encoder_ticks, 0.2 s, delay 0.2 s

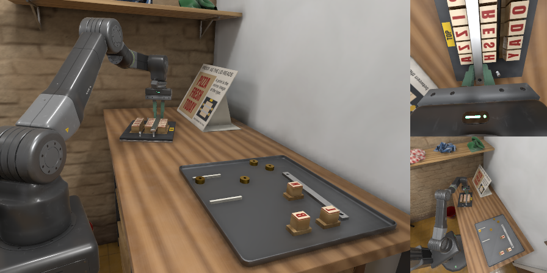R joints -49 61 37 -1 85 -12, 564 478 56, -2 -5 -100, -87 49 0, 19. Torso joints 444. Base. Camera 78 -677 365, 51 80 -31, 85 -52 5
1490,2739,2470,2040,3016,1913,19,444,0,0,2048

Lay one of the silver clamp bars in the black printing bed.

1490,2744,2479,2040,3002,1914,0,444,0,0,2048
